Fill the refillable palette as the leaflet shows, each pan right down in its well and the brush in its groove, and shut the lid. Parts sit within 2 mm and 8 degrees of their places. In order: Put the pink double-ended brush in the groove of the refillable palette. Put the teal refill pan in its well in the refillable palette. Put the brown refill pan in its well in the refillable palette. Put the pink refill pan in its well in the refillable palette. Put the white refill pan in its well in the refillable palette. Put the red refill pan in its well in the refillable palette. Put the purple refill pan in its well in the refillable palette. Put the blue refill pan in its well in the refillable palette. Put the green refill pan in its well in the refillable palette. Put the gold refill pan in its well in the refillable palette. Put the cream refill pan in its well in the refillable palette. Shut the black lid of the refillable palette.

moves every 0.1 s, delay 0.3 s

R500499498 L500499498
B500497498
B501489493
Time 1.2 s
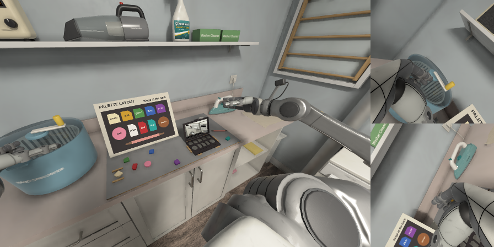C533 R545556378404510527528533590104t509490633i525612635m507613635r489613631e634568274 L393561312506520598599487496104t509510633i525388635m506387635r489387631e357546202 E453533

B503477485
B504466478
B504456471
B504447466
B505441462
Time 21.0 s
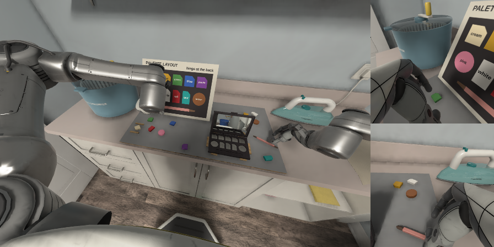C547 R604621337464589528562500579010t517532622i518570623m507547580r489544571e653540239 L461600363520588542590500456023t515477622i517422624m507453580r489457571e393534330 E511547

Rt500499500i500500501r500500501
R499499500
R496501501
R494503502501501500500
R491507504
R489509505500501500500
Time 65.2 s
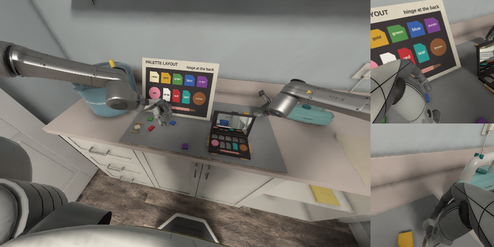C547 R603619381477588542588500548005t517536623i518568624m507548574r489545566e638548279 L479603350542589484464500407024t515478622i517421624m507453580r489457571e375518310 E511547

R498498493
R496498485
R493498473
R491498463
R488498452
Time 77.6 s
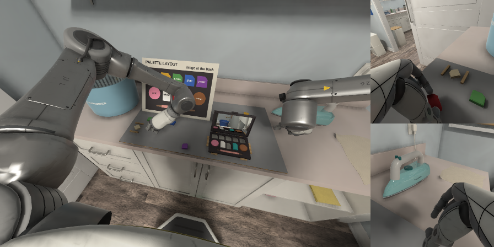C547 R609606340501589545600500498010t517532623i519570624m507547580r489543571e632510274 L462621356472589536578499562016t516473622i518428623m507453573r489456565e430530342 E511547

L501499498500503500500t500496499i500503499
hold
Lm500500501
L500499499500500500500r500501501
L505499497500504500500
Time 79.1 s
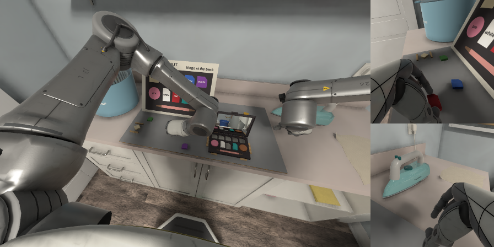C547 R609606340501589545600500498010t517532623i519570624m507547580r489543571e632510274 L492619348507589544599500483016t516473622i518428624m507453573r489456565e454523341 E511547

L547499486500539499500t500495499r500499498e517488492
R499499499 L547498487500539499500t500495499
L547498487500539499500t500495499m500500499
L547499488500539499500
L546500488500539499500
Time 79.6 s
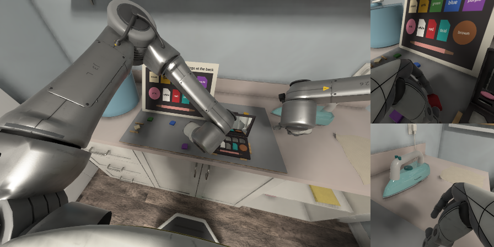C547 R608606340501589545600500498010t517532623i519570624m507547580r489543571e632510274 L518619340534589529565500424017t516473622i518428624m507452571r489455563e466518337 E511547

L541501489500535499500e501495498
L534502491500530499500e500498499
L523503494500522499500e499501501
L514503497499515498500e497503502
L506502499e498503502
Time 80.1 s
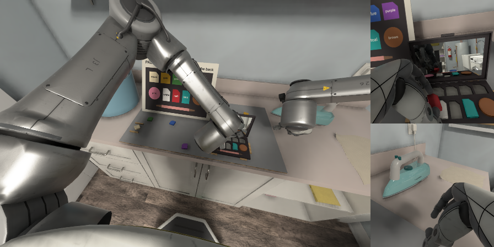C547 R608606340501589545600500498010t517532623i519570624m507547580r489543571e632510274 L542620333544590502504500400017t516473622i518428623m507452570r489454562e470513335 E511547

L501501500500502499500e498503502
L499499500t500495499i500504499
Lt500497499i500503499m500500501r500501501
L499499499500500498500m500501502
L499502499504500492500m500501503r500501502
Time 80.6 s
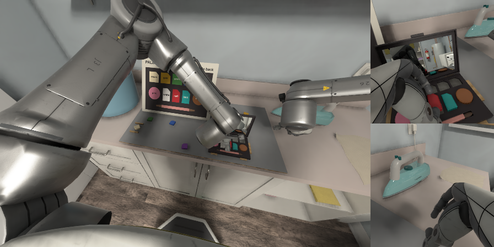C547 R608606340501589545600500498010t517532623i519570624m507547580r489543571e632510274 L550622331544589491480500402017t516473622i518428623m507452570r489454562e470514335 E511547

L500505499507499487500
L500507498506499489500
L499506498
L497504497
L496501496
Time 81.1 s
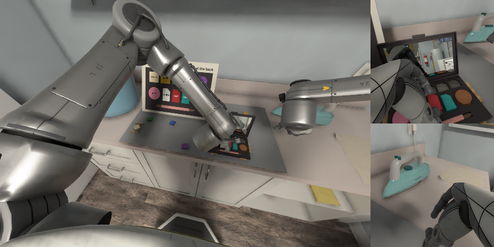C547 R608606340501589545600500498010t517532623i519570624m507547580r489543571e632510274 L550623331554584496481508402016t516473622i518428624m507453573r489455564e467523338 E511547

L496501497498500501500
L498501500496500503500
L499502501495500505500
L500501501494500506500
hold
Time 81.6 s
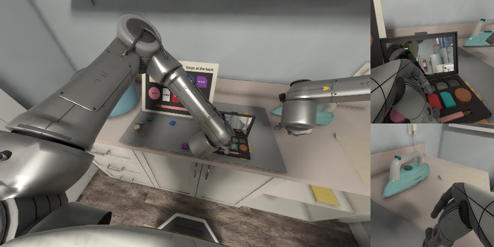C547 R608606340501589545600500498010t517532623i519570624m507547580r489543571e632510274 L550624330555583497481509402016t516472622i517427624m507453573r489455564e467524339 E511547

L500499500
hold
hold
Rt500499500i499501500 Lt500498500r500500501
Rt499495500i499504500 Lt500499500i500501500r500500501
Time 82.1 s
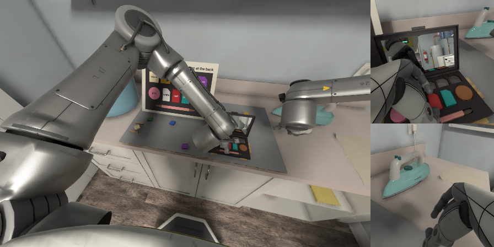C547 R608606340501589545600500498010t517532623i519570624m507547580r489543571e632510274 L550625331549586491481500402016t516473622i518428624m507453573r489455564e468521338 E511547

Rt499492500i499508500 Lt500501500i500499500r500500499
Rt499492500 Lr500500499
Lt500501500i500498500
Lt499503500i499496500m500500502r500501502
Lt499504500i499495500m500500504r500501504
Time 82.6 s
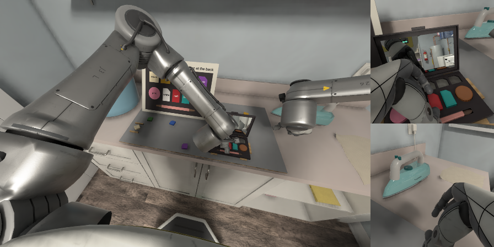C547 R608606340501589545600500498020t516526623i517577624m507547580r489543571e632510274 L550625331549586491481500402017t516473622i518427624m507453573r489455564e468521338 E511547

Lm500500505r500501505
Lm500500505r500500504
Li500499500r500500503
R498499499500499500500 L499498499500500501500
R493499498500497500500 L499496499500501504500
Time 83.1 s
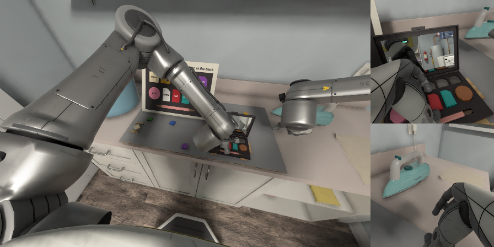C547 R608606340501589545600500498023t515523623i517578624m507547580r489543571e632510274 L550625331549586491481500402023t515477622i517422624m507453578r489456569e468521338 E511547

R485500498500494500500 L498494499501501506500e511483491
R473502497500489500500 L494489500501501504500
R463504495500485500500 L486485503
R452504494500481500500 L473482507500502500500
R445505494500478500500e484500522 L461482510500503500500m500500501
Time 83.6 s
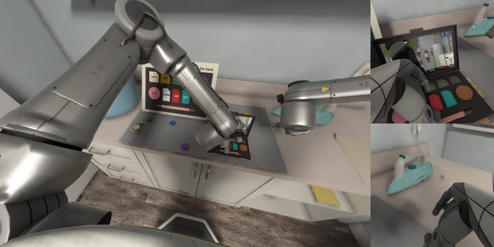C547 R605606340498589545600500504023t515523623i517578624m507547580r489543571e631509274 L550624331545589491480500402024t515478622i517421624m507453580r489456571e470517336 E511547

R442506494500476500500e481500525 L451483512500504500500r500500501
R442506494499476500500 L445484514499504500500e443480497
R443506494499476500500 L441485515499503500500e436482494
R443506494500476500500 L440486515500503500500e426490491
R443506494500476501500 L440486515500504500500e417500487
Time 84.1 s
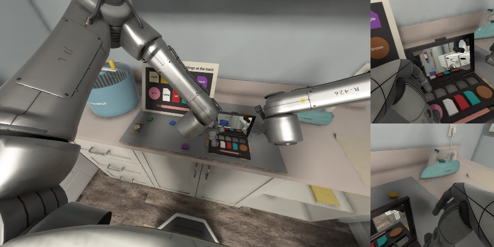C547 R579610337483589541592500539023t515523623i517578624m507547580r489543571e624510284 L532616335544589489476500403024t515478622i517421624m507453580r489456571e455508336 E511547

R442507494499476500500 L440487515500504500500e412507481
R442506495500476500500 L440486516500504500500e418505473
R443506494500476500500 L442487515499504500500e430500467
R444506494500476501500 L448487513499503500500e449493466
R444506494500476501500 L457488512500503500500e467488471
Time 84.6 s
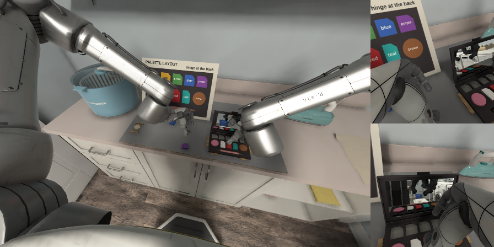C547 R546614334467590528565499576023t515523623i517578624m507547580r489543571e609512300 L500608344543589486469500405024t515478622i517421624m507453580r489456572e407504326 E511547

R444507494500476500500 L469491509e485485480
R446507495500476500500 L480494506
R452507496500479500500 L491497502499501500500
R459506497500482501500 L498499500
R471505497500487501500e483503507
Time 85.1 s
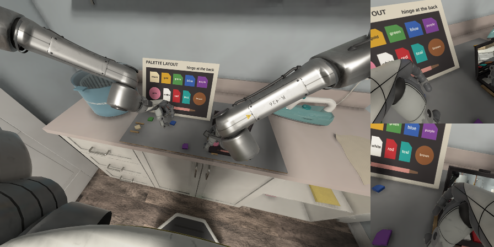C547 R517618331460591512528500596023t515523623i517578624m507547580r489543571e592514310 L480603350543589484465500406024t515478622i517421624m507453580r489456572e390500313 E511547

R482503498500491501500
R492501499
hold
hold
R501499499 L501499499
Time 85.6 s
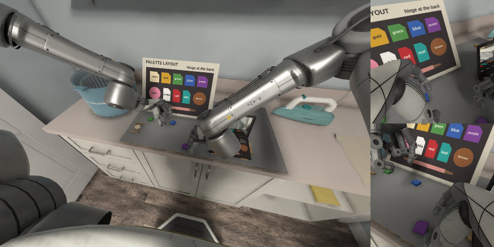C547 R503620329458591503507500600023t515523623i517578624m507547580r489543571e584516314 L479603350543589483464499407024t515478622i517421624m507453580r489456572e391498312 E511547

hold
hold
R502499499 L502499499
L503499499
hold
R501500498
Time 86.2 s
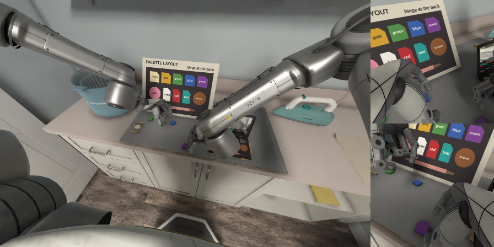C547 R503620329457590503507500600023t515523623i517578624m507547580r489543571e584516314 L479603350543589483464499407024t515478622i517421624m507453580r489456572e391498312 E511547

hold
hold
R498502499500499500500
R495505500 L501499498
R492508501500498500500
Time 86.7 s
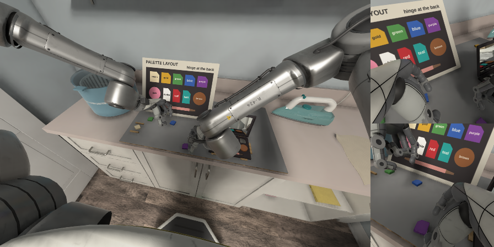C547 R503620329457590503507500600023t515523623i517578624m507547580r489543571e584516314 L479603350543589483464499407024t515478622i517421624m507453580r489456572e391498313 E511547

R491509501500498500500
R492510500500498500500
R495508499
R498506499
R499504499
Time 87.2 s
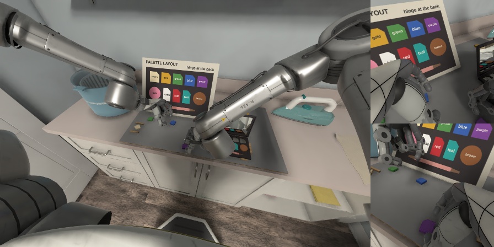C547 R500624330458591502504500600023t515523623i517578624m507547580r489543571e581519315 L479603350543589483464499407024t515478622i517421624m507453580r489456572e391498313 E511547

hold
hold
hold
Rt501504500i500496500
Rt501506500i500494500
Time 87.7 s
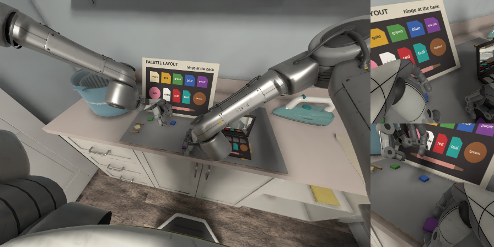C547 R498627330458591501504500600023t515523623i517578624m507547580r489543571e580523317 L479603350543589483464499407024t515478622i517421624m507453580r489456572e391498313 E511547

hold
Rt501506500i501494500
Rt501505500i501494500
Rt501505500i501494500
Rt500502499i500499499
Rt500504499i500496498m500500499r500500499
